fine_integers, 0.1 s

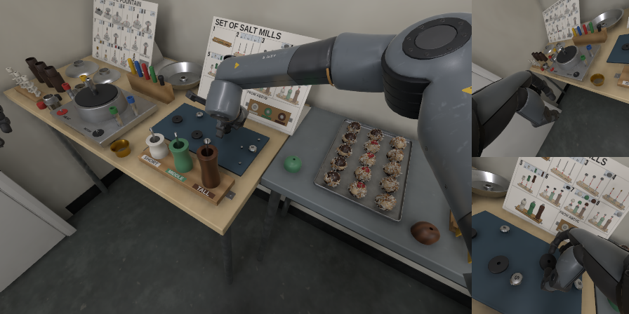R 661 29 921, 12 22 -97, 85 -52 -1, 18, tips 17 22 108, 26 68 109, 6 44 69, -13 40 61. L 441 452 1105, 1 2 -100, -88 -47 -2, 10, tips 16 -28 123, 25 -65 125, 6 -43 74, -13 -40 67. Base. Head 0 49. Camera 128 -1 1393, 66 0 -75, 0 -100 0
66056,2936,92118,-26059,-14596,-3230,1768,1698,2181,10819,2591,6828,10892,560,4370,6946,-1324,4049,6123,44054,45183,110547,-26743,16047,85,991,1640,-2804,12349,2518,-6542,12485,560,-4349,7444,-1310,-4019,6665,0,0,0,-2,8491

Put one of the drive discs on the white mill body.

64627,7418,94222,-25910,-14815,-3196,1400,1731,2455,10718,2593,6545,10783,560,4369,6741,-1322,4100,5968,44066,45253,110508,-26747,16050,79,1034,1645,-2814,12352,2472,-6552,12482,560,-4362,7401,-1316,-4018,6676,-6,1,1,-6,8491
